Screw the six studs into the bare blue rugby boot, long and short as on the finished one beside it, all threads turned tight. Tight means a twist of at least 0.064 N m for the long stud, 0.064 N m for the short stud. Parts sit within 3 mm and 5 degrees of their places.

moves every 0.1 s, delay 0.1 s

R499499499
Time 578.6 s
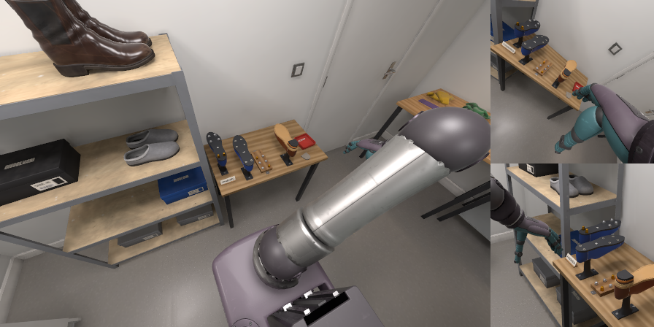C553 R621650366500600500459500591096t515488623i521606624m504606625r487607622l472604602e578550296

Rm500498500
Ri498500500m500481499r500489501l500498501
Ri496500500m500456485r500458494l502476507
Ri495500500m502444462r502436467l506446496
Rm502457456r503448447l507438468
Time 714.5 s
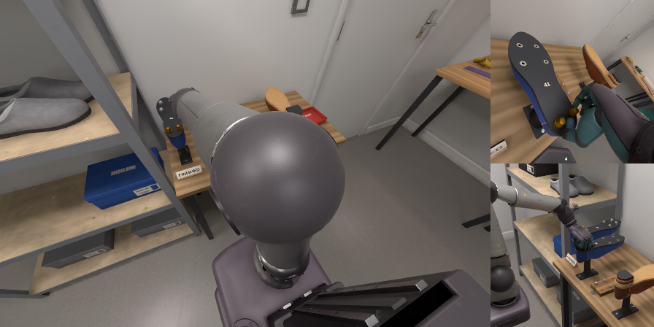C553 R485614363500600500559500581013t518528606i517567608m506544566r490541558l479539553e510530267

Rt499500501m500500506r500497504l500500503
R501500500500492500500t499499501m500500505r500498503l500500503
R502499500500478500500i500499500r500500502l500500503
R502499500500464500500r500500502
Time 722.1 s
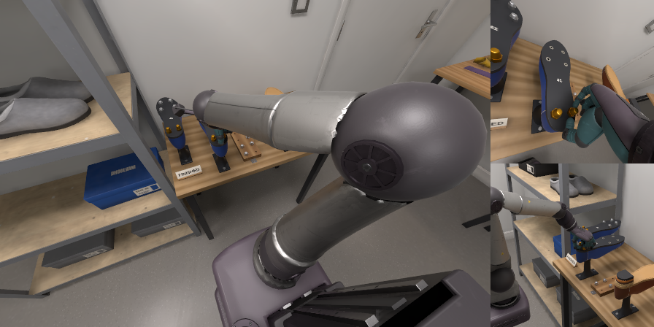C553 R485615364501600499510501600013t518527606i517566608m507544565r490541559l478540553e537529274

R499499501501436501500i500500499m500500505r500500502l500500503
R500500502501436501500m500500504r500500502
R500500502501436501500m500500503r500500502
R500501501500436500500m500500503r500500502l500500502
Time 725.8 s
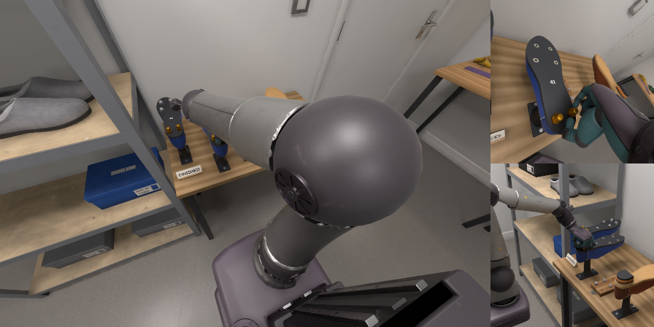C553 R486614364501600500533500594013t518528606i518566608m507544565r490540558l478541553e527528271

R499499501501434501500i500501500m500500505r500500504l501498503
R499499501501435501500
R500500501501436500500r500500502l500500502
R500500501501435500500m499500502r500500502l500500502
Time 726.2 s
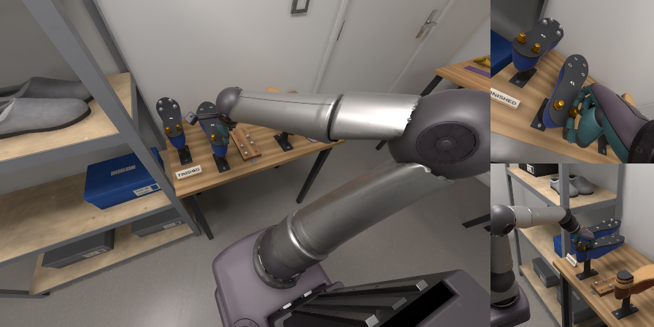C553 R485614364500600499471501596012t517528606i518567608m507544572r491541563l479539556e565538287

R500501501500433500500e562597581
R499501501500430500500r499500502l500500502
R499502501500438501500t500504501i500495500e515577567
R499502500500457501500
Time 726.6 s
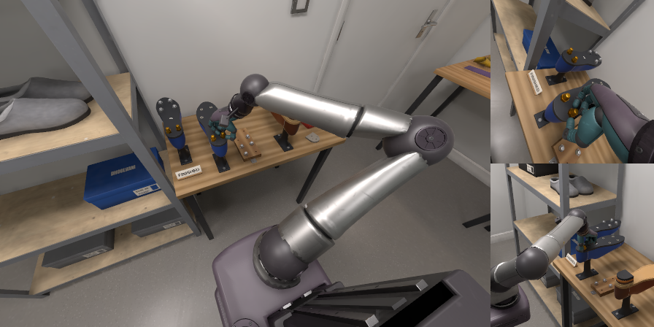C553 R484614364501600500410501544013t517528606i518567608m506543574r490540565l479539559e587566311

R499501499500476501500i500495500
Rt500502500i501494500
Rt500502500
Rt500499499i500499499
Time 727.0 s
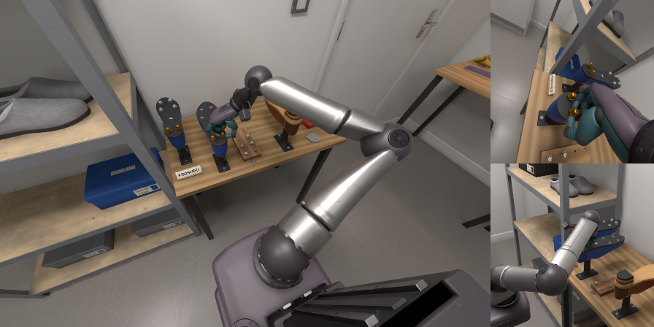C553 R484615364500600500400500507006t517532607i518562608m506543574r490541566l478539559e587578322

R501500499500512500500t500501498i500497497m500500499r500500499l501500499
R501499499500535500500t501505497i501494496m500500497r500500497l501500497
R502499498500553500500t501508496i502492496e492432439
R502499498501562500500m500500497r500500497
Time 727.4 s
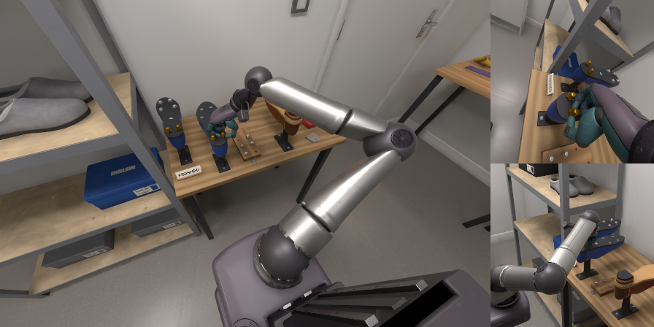C553 R484615364500600500402500519006t517532606i518561608m506543573r490541565l479539558e588574318

R502499498501563501500t501508497i502489495m500500497r500500497l501501498e451411422
R501500497501563501500m500500497l501501498
R501500497501563501500m501500497r500500497l500501498
R501501497501565500500m501500497r500501497l500500498e396438434
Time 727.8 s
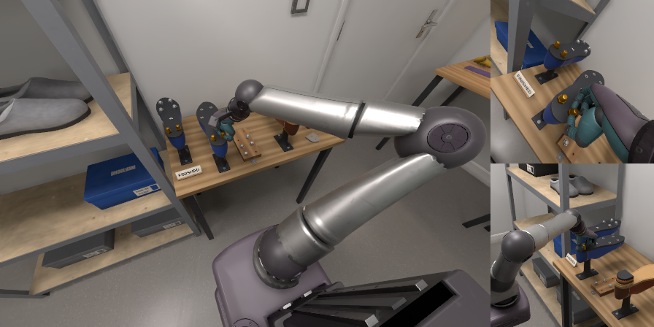C553 R485614364500600500436501577004t518533606i519561609m506543569r490540561l479540555e576547295

R501501497500568500500m500500497l500500498e394456450
R500501497501566500500m500500497r500501497l500501498
R500501497501562500500
R501500497502556500500m500501498l500500499
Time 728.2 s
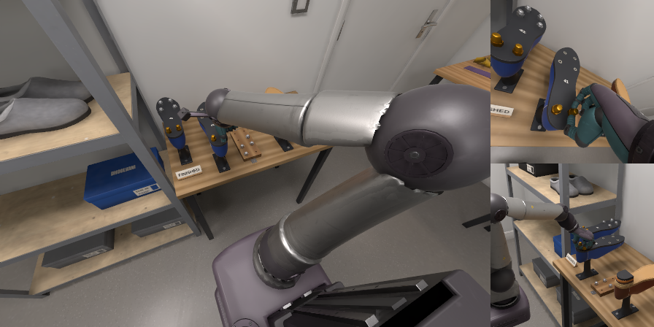C553 R485614364500600499503501600004t518533606i518561609m506543565r490541558l478540553e544530276

R500500498501543500500t500503499i500495498m500501500
R500500498501527500500t499500500i500501500m500500501r500500501l500499501
R501500499500502500500t500498500i500503500
R501500500500478500500t500495502i500504500
